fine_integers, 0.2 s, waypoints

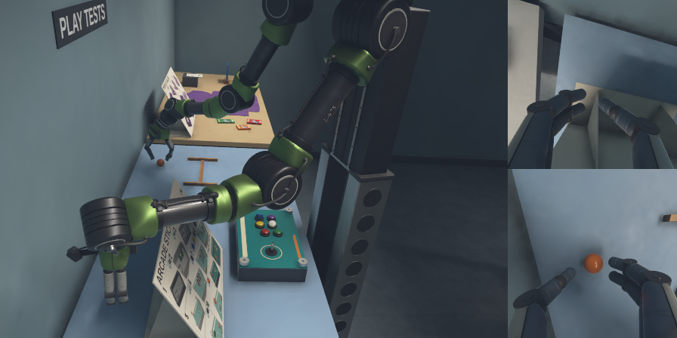R 433 -638 48, 0 0 -100, -99 17 0, 47, tips 0 -32 146, 12 31 146, -12 31 147. L 610 292 192, 0 0 -100, -8 -100 0, 18, tips 0 18 145, 12 -17 146, -12 -17 146. Base. Camera 577 943 820, -31 -83 -46, -95 31 8
43269,-63752,4793,-20211,24028,-31,4652,0,-3244,14599,1152,3129,14646,-1152,3107,14688,60997,29197,19199,-31367,1317,66,1833,0,1807,14515,1151,-1748,14649,-1151,-1726,14649,0,0,0

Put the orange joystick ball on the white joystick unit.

43360,-63671,2494,-20205,24037,-32,3631,0,-2630,14499,1152,2620,14646,-1151,2550,14588,61012,29190,19186,-31370,1317,72,1811,0,1772,14505,1152,-1758,14644,-1151,-1686,14638,-2,-3,4
